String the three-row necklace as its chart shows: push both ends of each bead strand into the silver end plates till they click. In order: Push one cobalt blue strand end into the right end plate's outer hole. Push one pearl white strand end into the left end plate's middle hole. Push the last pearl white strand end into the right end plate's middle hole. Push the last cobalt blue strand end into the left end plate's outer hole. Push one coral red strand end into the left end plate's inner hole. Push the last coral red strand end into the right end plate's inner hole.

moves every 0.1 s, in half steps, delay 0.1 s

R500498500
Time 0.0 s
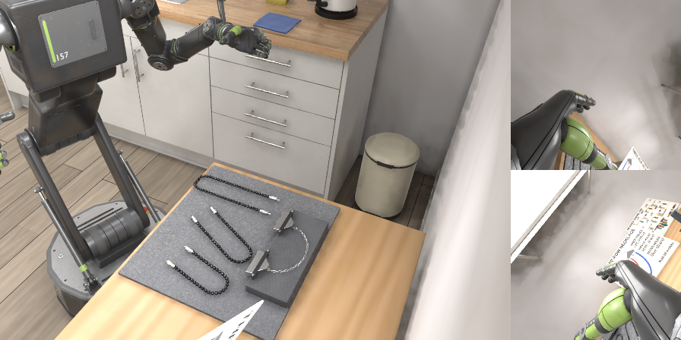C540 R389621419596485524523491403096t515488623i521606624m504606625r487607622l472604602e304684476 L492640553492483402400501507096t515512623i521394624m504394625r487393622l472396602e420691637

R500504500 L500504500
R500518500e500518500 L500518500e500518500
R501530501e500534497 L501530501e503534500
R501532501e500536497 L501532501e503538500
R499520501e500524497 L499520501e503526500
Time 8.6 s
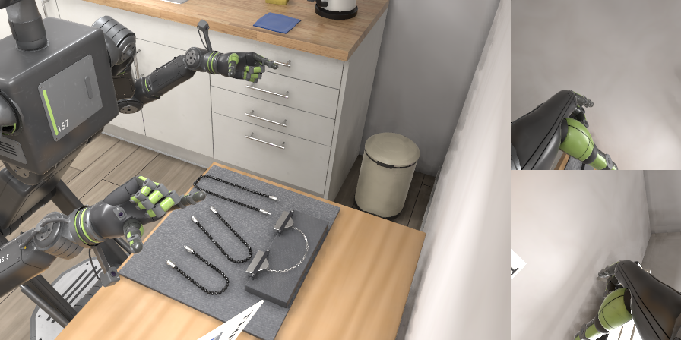C540 R472623367563460433565480573072t515488623i515606624m506544574r490540566l478539560e359681375 L499647527530483406405501469072t515512623i515394624m506456574r490460567l478461560e400699578

R536612543601470536500
R525612552596476539500e503488492
R512606558586482541500e502480486
R501598557577486541500e500482487
R492590557570490540500e502486490
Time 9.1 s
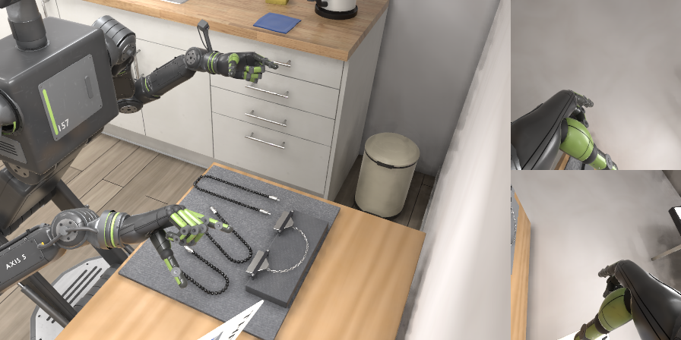C540 R480657382576543452564443551072t515488623i515606624m506544574r490540566l478539560e360678373 L499647527530483406405501469072t515512623i515394624m506456574r490460567l478461560e400698578

R486576555560494538500e500488491
R481562549549496534500e501490493
R480550541540498528500e499492494
R482538533531500523500e500494496
R487526524521500517500e503494496
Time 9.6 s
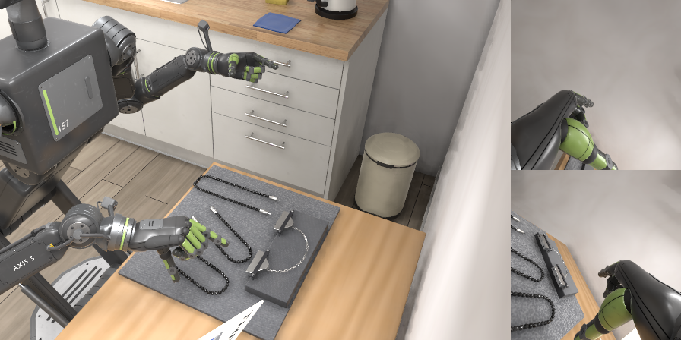C540 R475677396558580486580446526072t515488623i515606624m506544574r490540566l478539560e360675371 L499647527530483406405501469072t515512623i515394624m506456574r490460567l478461560e400699578

R493514512511500510500
hold
hold
R500498500
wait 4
R500498500
hold
hold
Rt500510502i500490502 L504504480509506496500t500490502i500510502
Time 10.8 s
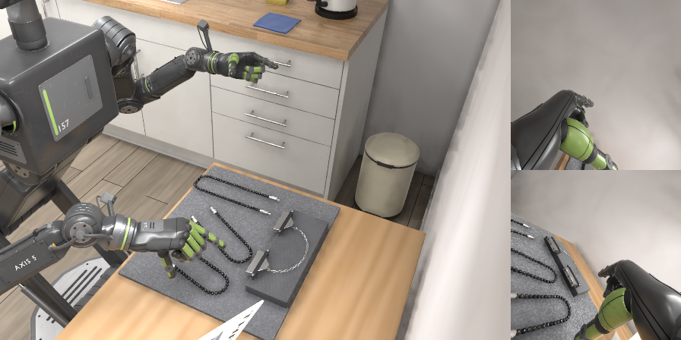C540 R473680399553585492584450522072t515488623i515606624m506544574r490540566l478539560e361675370 L499647527530483406405501469072t515512623i515394624m506456574r490460567l478461560e400699578

Rt500512502i500489502 L507510459519510489500t500488501i500511501
Rt500513501i500487500 L511514439527514483500t500487501i500513500
Rt500509497i500489493 L512518428534518479500t500491497i500512492
Rt500509492i500489488 L510522424540520477500t500490491i500513484
Rt500511485i501489484 L507522426541518474500t501488483i501511484
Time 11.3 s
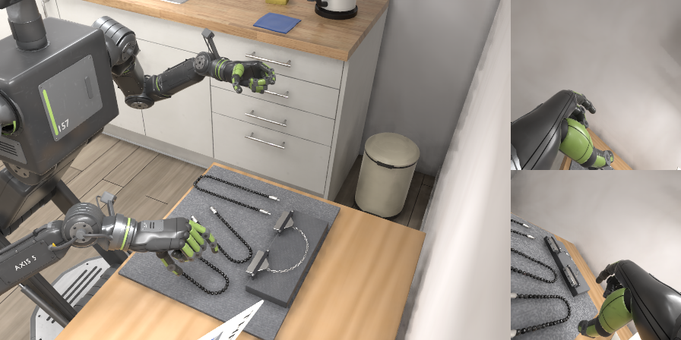C540 R473680399553585492584450522045t515505623i515586621m506544574r490540566l478539560e361675370 L501651513516503401403521485044t515495623i515415621m506456574r490460567l478461560e409697582

Rt501510485i501490489 L504522429542518471500t500491486i501509491
Rt501511489i501490494 L503522432542516471500t500489491i501510497
Rt501511496i501491499 L503522437541514469500t501489497i501506500
Rt500506499i500495500 L503522441541514469500t501491499i500505500
Ri500497500 L503524445539514470500t500500499i500502499r500500499l501500499
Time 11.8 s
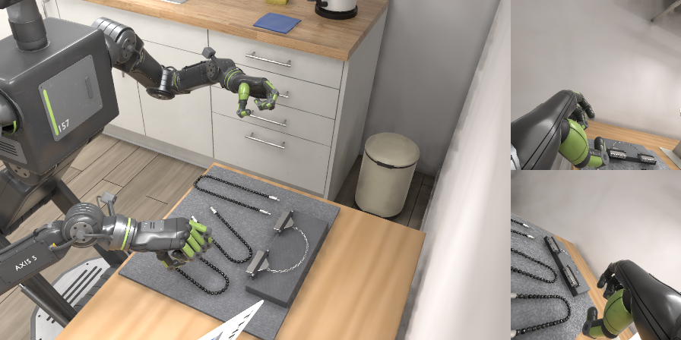C540 R473680399553585492584450522019t517522607i517569608m506544574r490540566l478539560e361675370 L502660494506538408413547513019t517477607i517430608m506456574r490460567l478461560e427691586

L502524448539512470500t500496498i501507497m500500497r500500497l501500498
L502524453540510468500t500501500i500501500m501500500r500500499l501500500e550486485
L501524455540510468500t501499500m500500501r500500501l500500501e549488481
R498498501t501502499i501496499m500500499r500500499l501500499 L503526459538510469500t501496499i501505499m500500499r500499500l500500499e546488480
Rt501503500i500499500m501500500r499500500l501500500 L504526463540510468500t500498500i500499500m500500501r500500501l500500501e545488479
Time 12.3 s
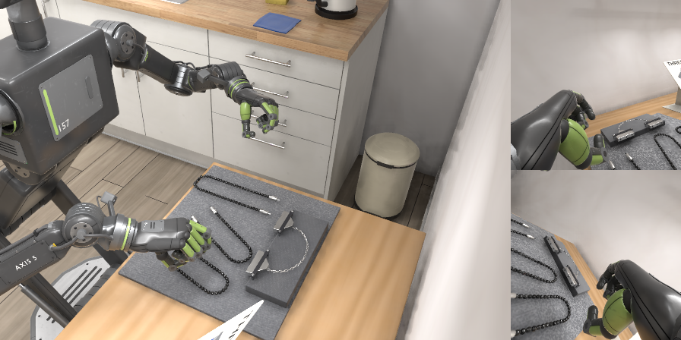C540 R473680399553585492584450522018t516523607i517568608m506544574r490540566l478539560e361675370 L503668481512567427432559543015t517475606i517433607m506456574r490460566l479461559e442685583

Rt500502499i500497499m500500499r500500499l500500499 L504526467539510466500i500499501m500500501e542488476
Rt500501500i500502500m500500501r500500501l500500501 L506526471539510466500i499497501l500500501
Rt500501500l500500501 L508526474538508469500
Rl501500500 L509524476536506469500
L507518481528504476500
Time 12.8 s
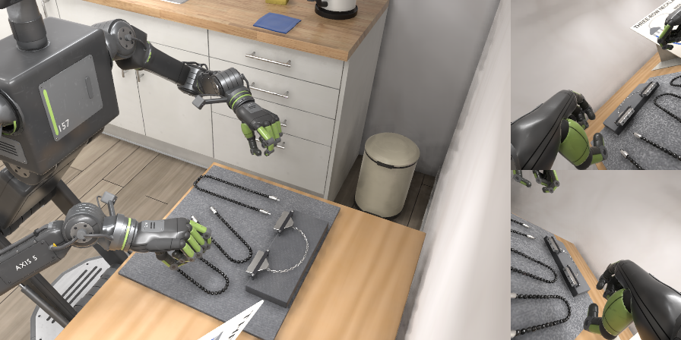C540 R474680399553585492584450522014t517526606i518568607m506544574r490540567l479539560e361675370 L506677473531583454456555571013t517473606i517433608m506456574r490460566l479461560e454682577

Rr500500499 L504512489520504482500
L500506496511502490500
hold
L498496501500500500500
hold
